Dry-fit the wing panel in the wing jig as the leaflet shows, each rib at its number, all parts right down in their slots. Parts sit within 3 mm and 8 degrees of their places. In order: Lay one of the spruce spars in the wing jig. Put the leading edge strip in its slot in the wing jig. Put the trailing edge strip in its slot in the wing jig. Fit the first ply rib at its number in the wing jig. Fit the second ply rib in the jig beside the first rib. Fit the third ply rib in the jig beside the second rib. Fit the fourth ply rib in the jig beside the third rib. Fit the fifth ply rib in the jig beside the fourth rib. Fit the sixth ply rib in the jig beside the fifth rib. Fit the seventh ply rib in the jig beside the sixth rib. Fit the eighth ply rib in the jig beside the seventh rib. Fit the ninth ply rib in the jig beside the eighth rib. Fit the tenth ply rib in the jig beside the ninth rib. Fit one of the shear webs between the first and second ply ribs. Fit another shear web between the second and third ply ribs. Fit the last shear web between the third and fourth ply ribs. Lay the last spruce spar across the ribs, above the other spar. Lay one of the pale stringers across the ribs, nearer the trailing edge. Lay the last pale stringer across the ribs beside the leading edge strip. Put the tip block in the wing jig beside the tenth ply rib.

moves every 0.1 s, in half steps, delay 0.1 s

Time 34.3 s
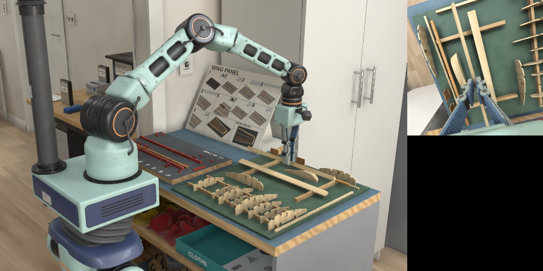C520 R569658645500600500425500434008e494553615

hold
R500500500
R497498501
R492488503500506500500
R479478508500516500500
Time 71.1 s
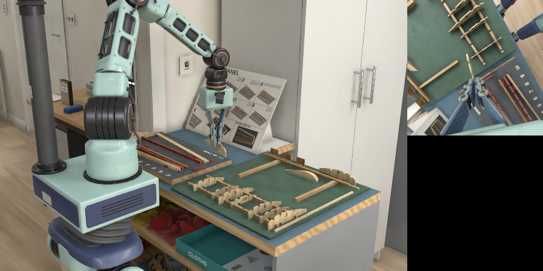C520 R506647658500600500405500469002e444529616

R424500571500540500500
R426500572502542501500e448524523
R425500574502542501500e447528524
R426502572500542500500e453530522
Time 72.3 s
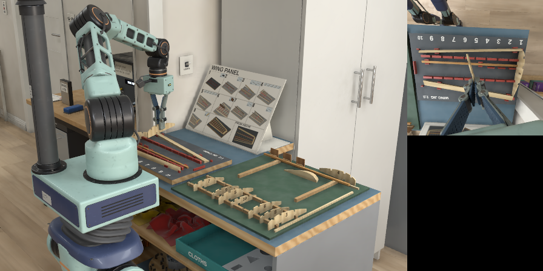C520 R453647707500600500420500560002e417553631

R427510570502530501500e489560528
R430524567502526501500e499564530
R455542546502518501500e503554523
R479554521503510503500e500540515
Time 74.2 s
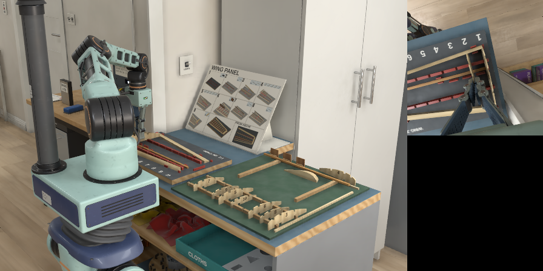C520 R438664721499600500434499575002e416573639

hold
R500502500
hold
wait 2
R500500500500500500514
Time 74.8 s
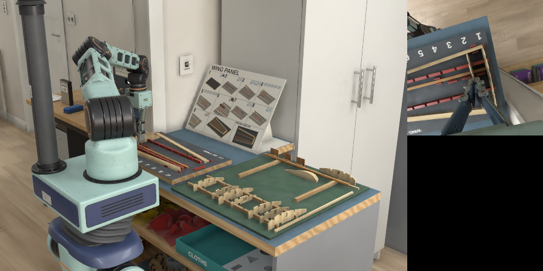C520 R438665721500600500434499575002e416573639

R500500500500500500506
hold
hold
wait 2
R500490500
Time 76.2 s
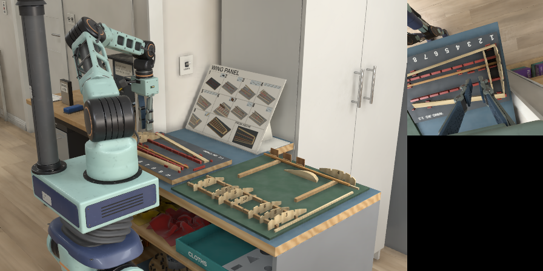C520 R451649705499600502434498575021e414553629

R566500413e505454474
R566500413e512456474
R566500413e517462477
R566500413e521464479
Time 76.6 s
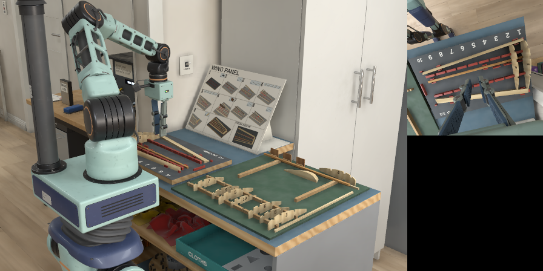C520 R464649688499600502434498575021e416543623

R564498417e523468482
R567498416
R565500415
R565500415
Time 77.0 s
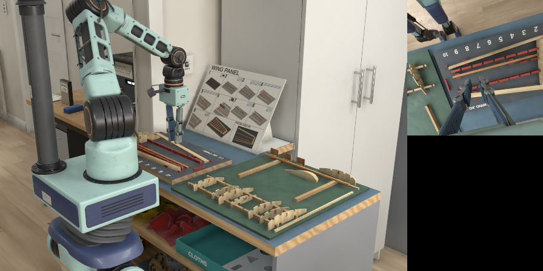C520 R478649670499600502434499575021e423534618

R564500417e532480488
R564500417
R564500417
R566500413
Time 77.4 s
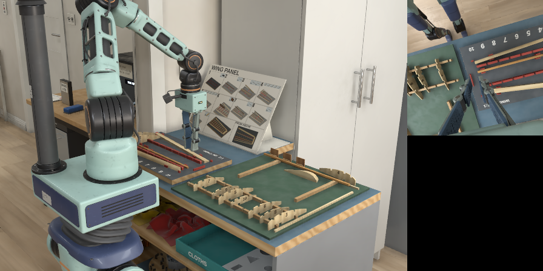C520 R493649651500600501434499575021e431529614

R564498417498500499500e542488490
R564498417e541492492
R564500417e547492493
R564500417e552492491
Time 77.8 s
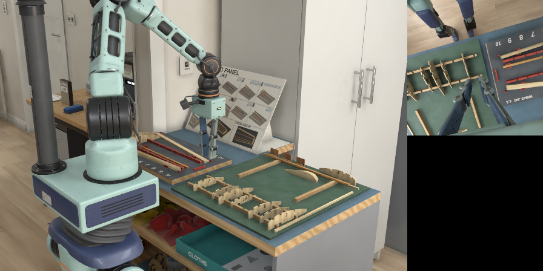C520 R509649630500600501434499575021e442526612

R564500417e552496491
R564500417
R564500417
R564500417
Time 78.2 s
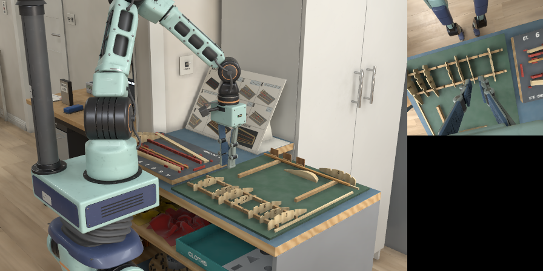C520 R522649614500600501434499575021e455525609

R565500415e561508492
R563500419
R563500419
R564500417
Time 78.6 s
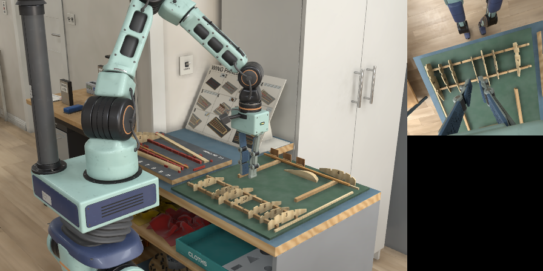C520 R536649595500600501434499575021e469527606

R565502415e567520482
R564506417e567524484
R561512422e569526478
R549528435e563528482
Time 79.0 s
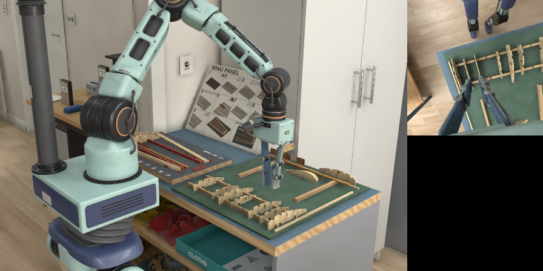C520 R551650577500600501434499575021e485532601

R533540456
R516536479
R505526494
R500514500
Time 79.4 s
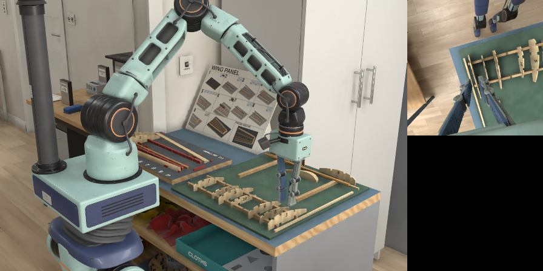C520 R557658568500600501434500575021e494537599

hold
hold
hold
hold
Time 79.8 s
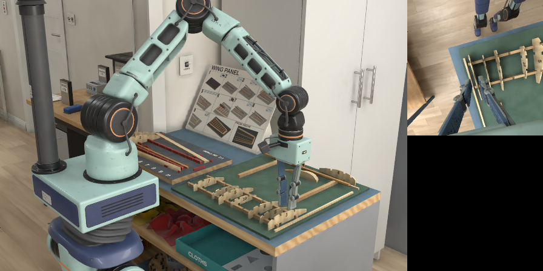C520 R557659569500600501434500575021e493537599

R499512502
R499524502
R500534500
R500538500
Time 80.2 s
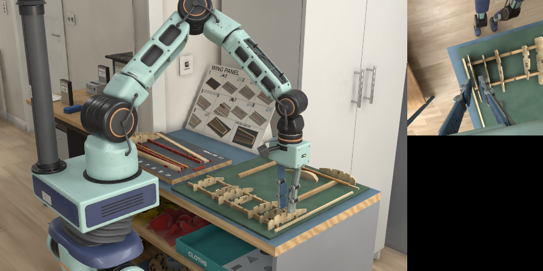C520 R557665569500600501434500575021e496539600

R500528500
R499516502
hold
hold
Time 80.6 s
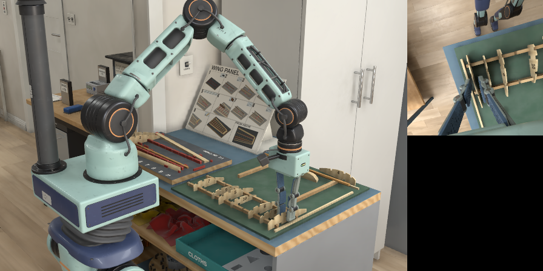C520 R557668569500600501434500575021e498541600

hold
R500500500500500500479
hold
hold
hold
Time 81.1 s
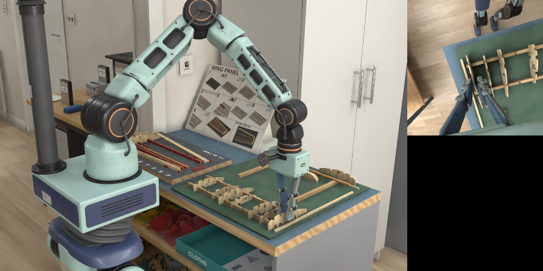C520 R557668569501600501434500575003e498541600

R500500500
hold
R500492500
R500476500
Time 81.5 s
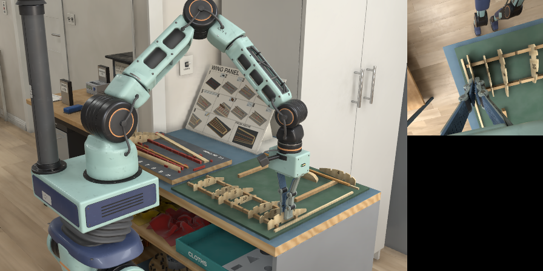C520 R557667569500600501434500575002e498541599

R500454500e476482505
R500438500
R500440500
R500458500
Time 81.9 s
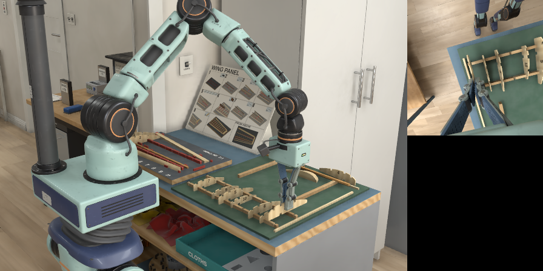C520 R557657569501600501434500575002e492535599

R500478500
hold
hold
hold
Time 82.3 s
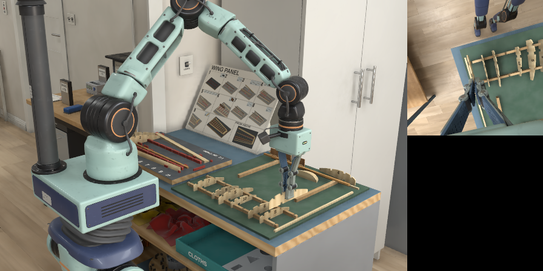C520 R557653569500600500434500575002e490534599

R494488508
R485474519
R464474545
R449480569e436476526
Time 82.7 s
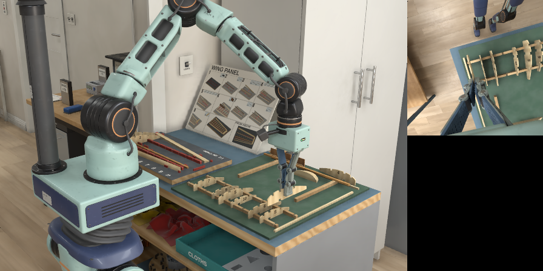C520 R554649572501600501434500575002e484530600

R439488582e430480530
R435494585e430482523
R436498583e432486520
R433500584e434488519
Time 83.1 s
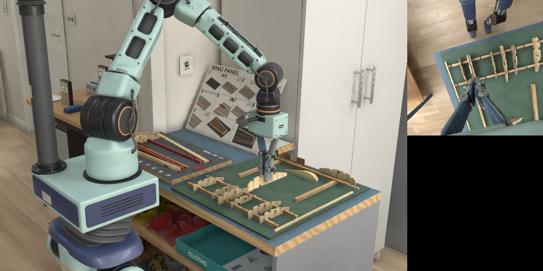C520 R541647590501600500434500575002e468526605

R435500585e436490515
R435500585e440494512
R435502585e440496510
R435500585e442498511
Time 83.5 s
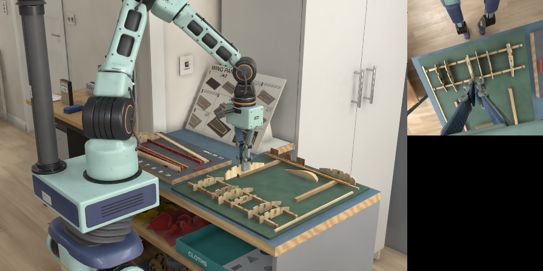C520 R524647611501600500434500575002e453524609

R435500585
R434500587
R435500585
R435500585e449512512
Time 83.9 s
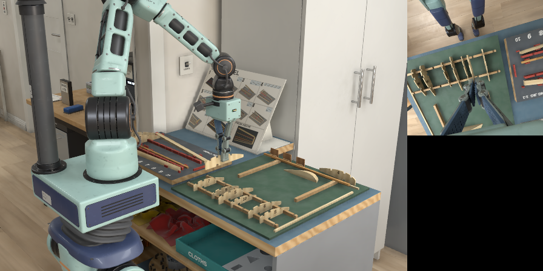C520 R511647628500600500434500575002e441525611

R436500583e449516516
R436500583e454516514
R437500586e458518514
R437502586e460520515
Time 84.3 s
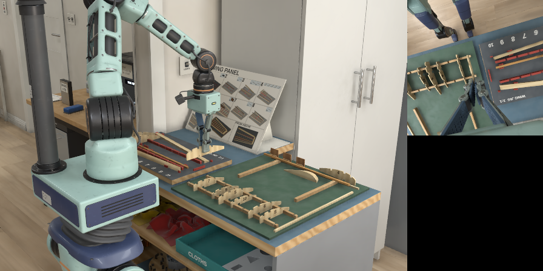C520 R495647649500600500434500575002e430529614

R435502585e463522514
R435500585e465524515
R435500585e466526517
R436500583e469528519
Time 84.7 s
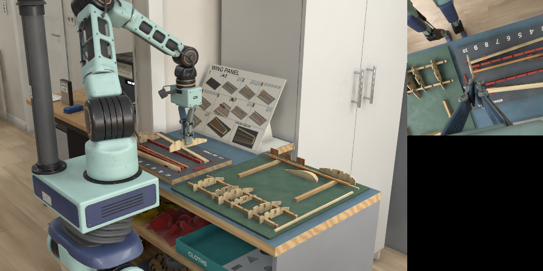C520 R482647666500600500434500575002e421535618

R435500585e474530519
R434500587e478534521
R434502587e480538524
R438502584e484538526
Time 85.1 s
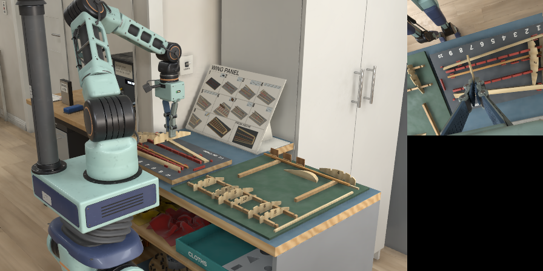C520 R467647684500600500434500575002e416543623

R435502585e488542527
R434504587e493546530
R434510587e499554532
R440520580e503556532
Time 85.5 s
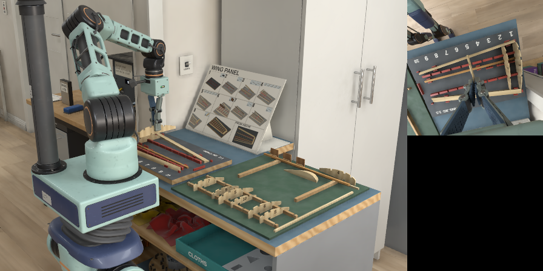C520 R453647703500600499434501575002e414554630

R457540555e503550528
R480556530e502542521
R494550513
R498532504
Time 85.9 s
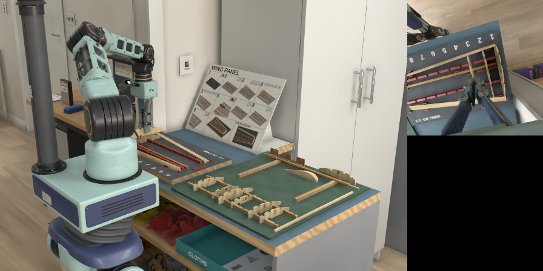C520 R444657714500600500434500575002e414564635

R501514498
hold
hold
hold
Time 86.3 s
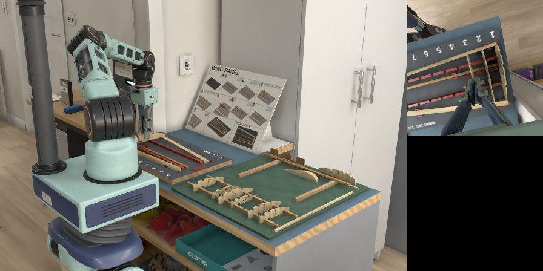C520 R444660714500600500434499575002e414564635

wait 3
R500508500
R500518500
R500520500
R500516500
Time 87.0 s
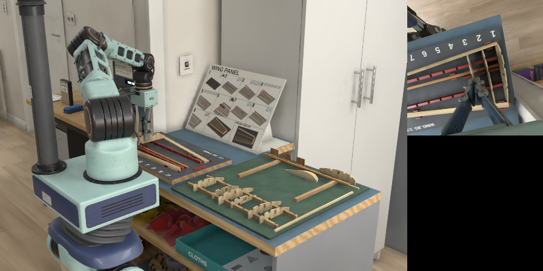C520 R444663714500600500434500575002e414566636

R500512500
R500510500
hold
hold
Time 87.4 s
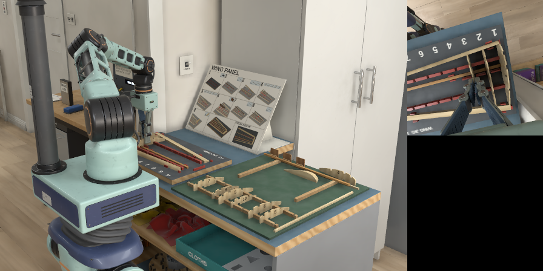C520 R444665714500600500434500575002e414567636

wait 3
R500500500500500500514
R500500500500500500506
hold
hold
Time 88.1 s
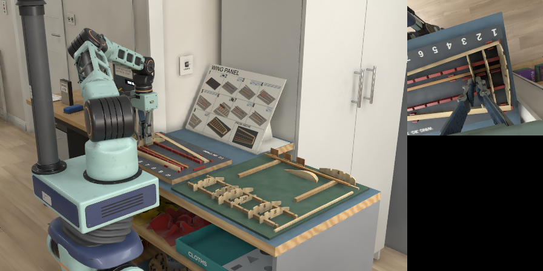C520 R444665714500600500434499575012e414567636

hold
hold
R500490500
R500476500
R502452501
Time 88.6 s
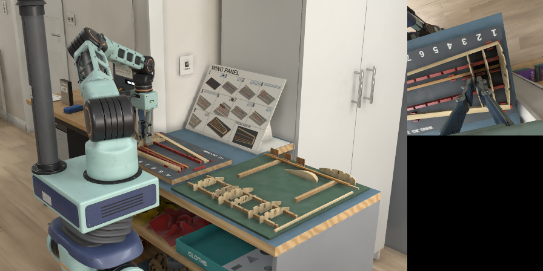C520 R444661714500600500434499575012e414565636

R508436497500498500500
R538442484500492500500e509466489
R571458469499486497509
R591476460501482498500
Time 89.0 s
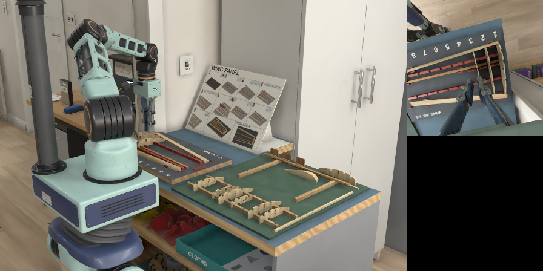C520 R453650710501600501430500571015e416557633

R594490457501480498500
R594498457499480497500
R596500458499478497500e538484499
R597500456499476497500e539486500
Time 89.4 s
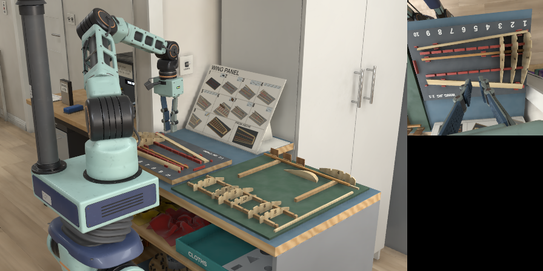C520 R474649701502600502419500559021e425551632

R597500456500476496500e543484497
R598498459500476496500e547484497
R596500458499476497500e549490498
R596500458500474496500
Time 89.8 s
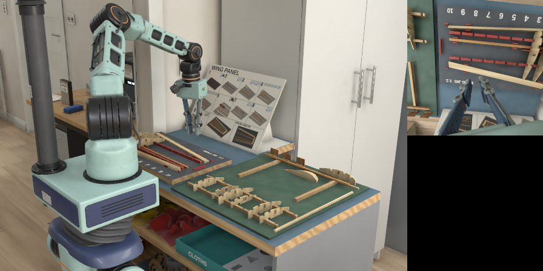C520 R496649691504600502410502543021e436548631

R594500457500472496500
R594500457500472496500
R597500456500472496500e557496495
R596498458500472496500e557500495
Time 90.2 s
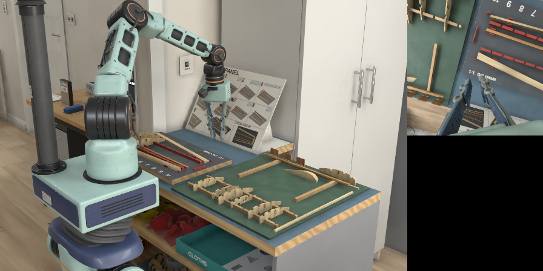C520 R520649681506600504402505519021e449546630

R596500458500472496500e561502492
R596500458500472496500e561504490
R597500456500472496500
R596500458500472496500
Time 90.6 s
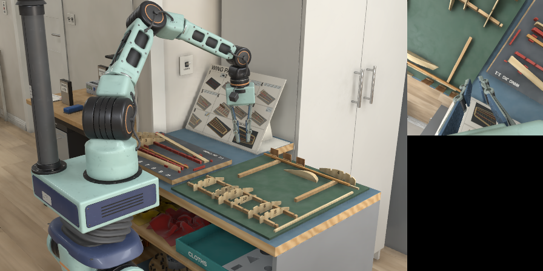C520 R539649672508600505400508500021e463547628

R596500458498472495500
R596500458498474495500
R596500458500474496500e565520483
R597500456500474496500
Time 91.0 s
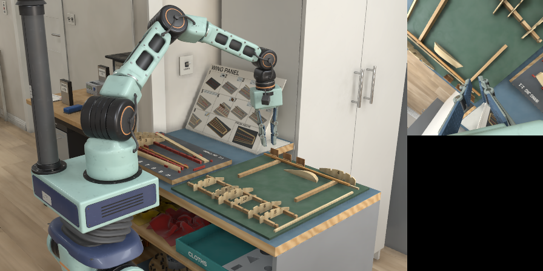C520 R563649662510599506403511477021e478550624

R599502457500474496500
R598500459501476494500
R597500456499478493500
R597500456498478495500
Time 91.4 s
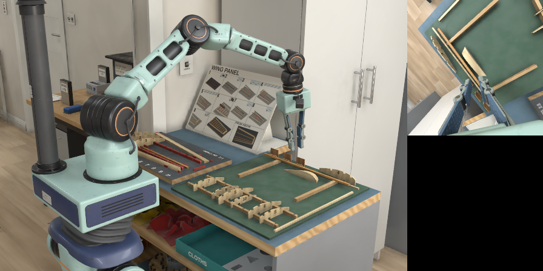C520 R585649652513599506410514459021e494557618

R598502459500480496500
R598508459500482496500
R592514461500482496500
R574530468500486496500
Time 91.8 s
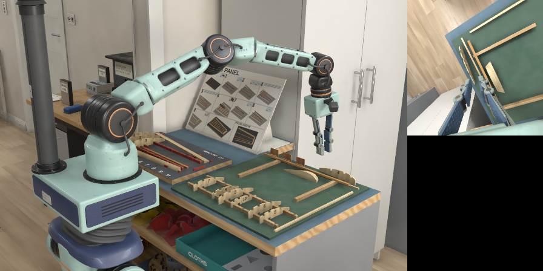C520 R603650644514599507416515448021e512572607

R551542479502490496500
R525538494501494498500
R509528500
R501514503
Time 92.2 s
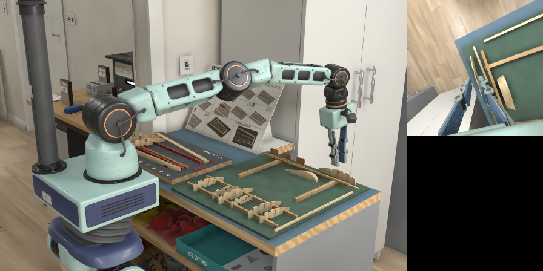C520 R610659641514599508419516444021e520585600

hold
hold
hold
hold
R502510501501500498500
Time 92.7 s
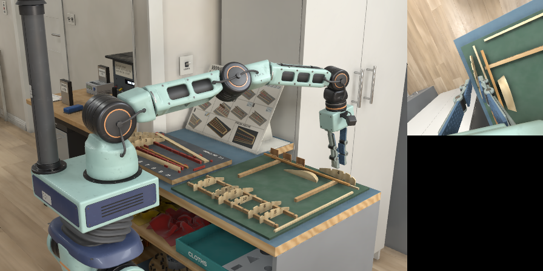C520 R610659641515599508419516444021e519585601

R502522501
R499530502
R500532500
R500526500
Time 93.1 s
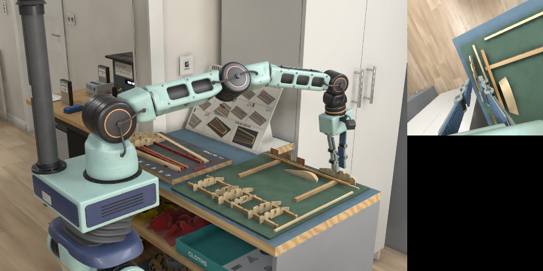C520 R610665642515599508419517444021e519586602

R500516500
hold
hold
hold
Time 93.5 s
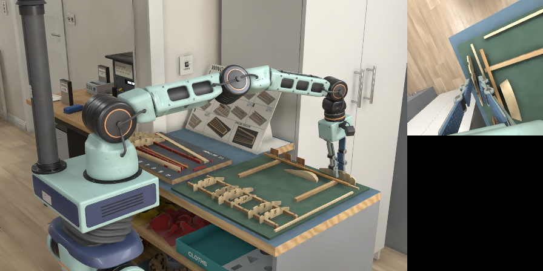C520 R610667642515598508419517444021e519587602

R501500498500500500479
hold
hold
hold
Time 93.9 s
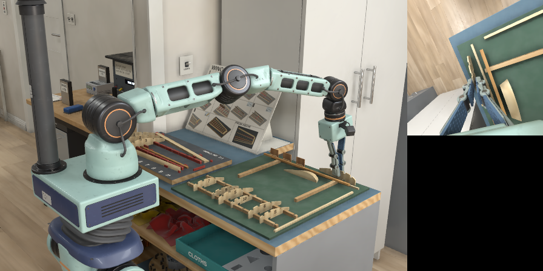C520 R610667641515598508419517444002e519587602

hold
hold
R500492500
R500476500
R500456500
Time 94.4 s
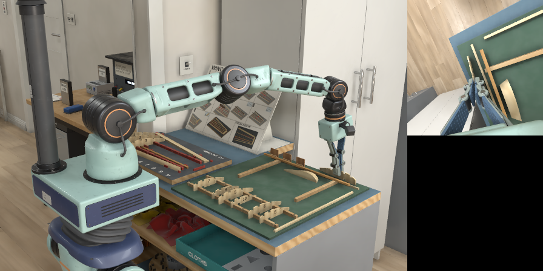C520 R610665641515598508419517444002e519586602

R500438500
R500440500
R500456500
R500478500
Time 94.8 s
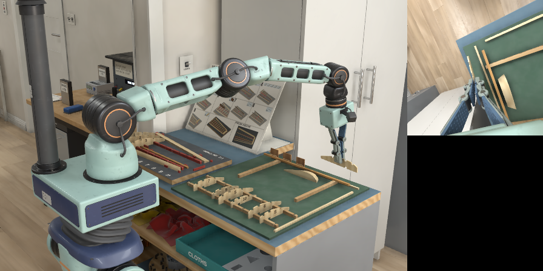C520 R610653642516598508419517444002e519582601

hold
hold
R500500500
hold
hold
